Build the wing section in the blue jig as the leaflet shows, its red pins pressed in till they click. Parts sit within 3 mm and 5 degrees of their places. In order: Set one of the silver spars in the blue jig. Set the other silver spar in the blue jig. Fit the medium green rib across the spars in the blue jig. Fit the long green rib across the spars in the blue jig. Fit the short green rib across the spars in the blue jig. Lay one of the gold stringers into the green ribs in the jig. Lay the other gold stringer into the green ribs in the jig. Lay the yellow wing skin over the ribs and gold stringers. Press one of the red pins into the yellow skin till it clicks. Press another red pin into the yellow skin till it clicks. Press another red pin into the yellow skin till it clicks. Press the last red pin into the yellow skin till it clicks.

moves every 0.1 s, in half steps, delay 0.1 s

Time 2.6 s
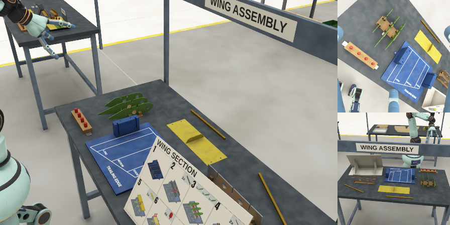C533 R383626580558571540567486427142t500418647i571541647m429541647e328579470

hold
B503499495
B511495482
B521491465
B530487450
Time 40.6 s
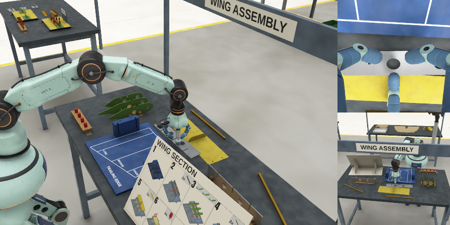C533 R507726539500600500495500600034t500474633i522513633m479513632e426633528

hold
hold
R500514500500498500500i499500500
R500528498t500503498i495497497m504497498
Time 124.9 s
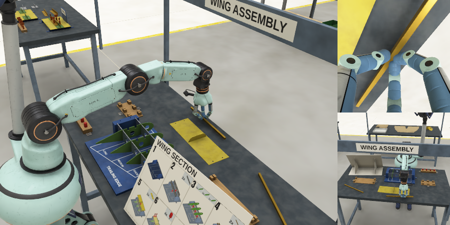C533 R541726588510599505586489550002t500486645i506504645m495504645e461650540

R449450465498500504500
R437456457498500504500
R425458449498500504500
R413462441496500506500
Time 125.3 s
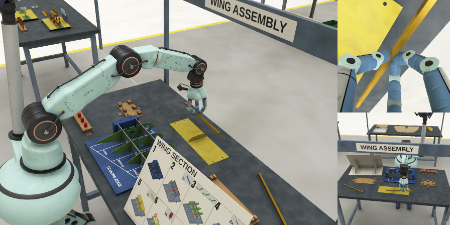C533 R531715582508600505586490550002t500486645i506504645m495504645e455627535

R403464433496500506500
R397468429496502508500
R393470428496502508500
R393476426496500508500
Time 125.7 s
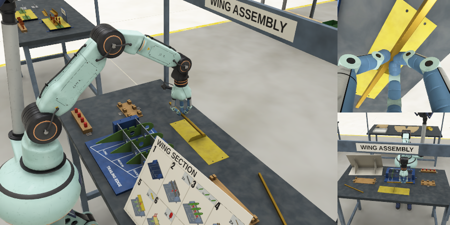C533 R510708568505600503587494549002t500486645i506504645m495504645e441604526

R391480426496500508500
R393486426496500508500
R393492426494500508500
R399500429
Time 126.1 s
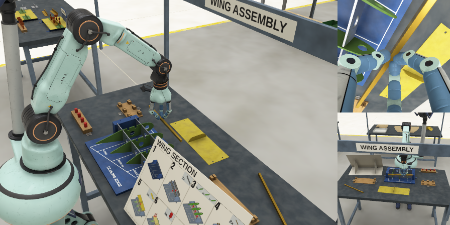C533 R487703552501600502587499549002t500486645i506504645m495504645e425589516

R421512447496502506500
R450522467
R478516484
hold
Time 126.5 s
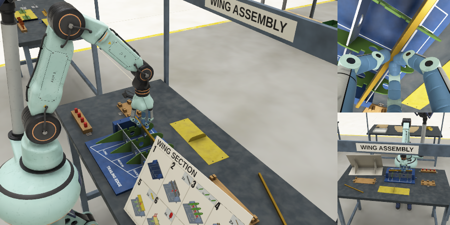C533 R469705540498600500587502548002t500486645i506504645m495504645e415583510

hold
hold
R500508500500498498500
R500516502500498496500
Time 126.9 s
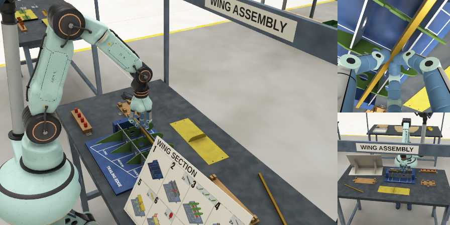C533 R469706539497600499587503548002t500486645i506504645m495504645e415583510

R500520502
R500520500
R500516498
R502510496
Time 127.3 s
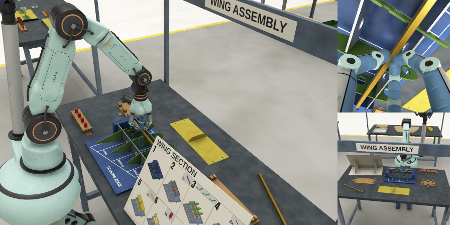C533 R469710539499600499587501549002t500486645i506504645m495504645e417584511

R504506494
R504502492500500498500
R504502494498500498500
R504504494496500498500
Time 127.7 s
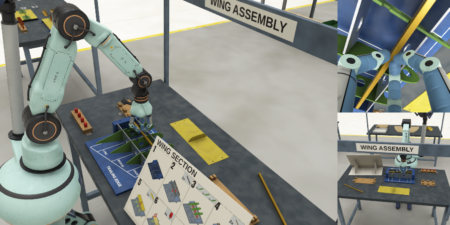C533 R469712539499600499587501549002t500486645i506504645m496504645e418585511

R504506496496500498500
R502504496
R502504496496500498500
R502504496496500496500
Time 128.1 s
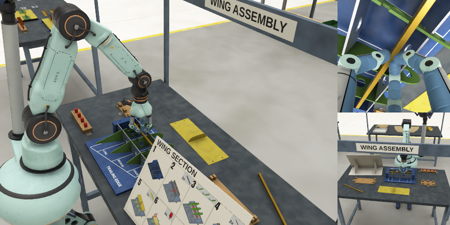C533 R469713539500600497587501549002t500486645i506504645m496504645e418585512

R502506496
R502504496498498498500
R504502496
R504500496498500500500
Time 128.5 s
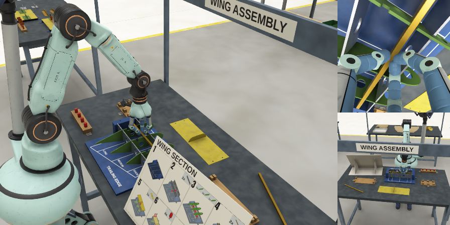C533 R469714539502600495587501549002t500486645i506504645m496504645e418585513

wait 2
Rt500516491i481488486m519488485
Rt500506498i493496496m507496496
R502498496t500499500i501500500m499500500
R502494496t500497500i502501500m497501500
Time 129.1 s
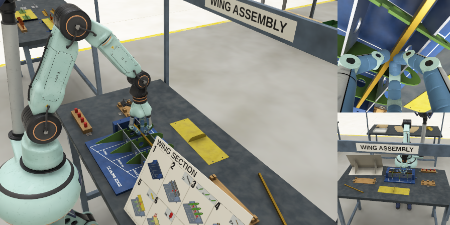C533 R469714539502600495587501549003t500486646i507504645m496505645e419585513

R502478496t500496499i503502499m496502499
R502456498t500488500i511506500m485507500
R500428500t500490501i512507501m485507501
R500406500t500496501
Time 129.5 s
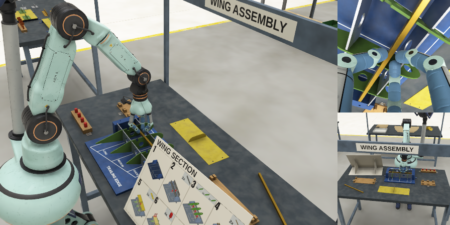C533 R469707538502600494587501549021t500477646i514508645m487509645e413582509

R500392500
R500388500i503501501
R500384500
R500386500
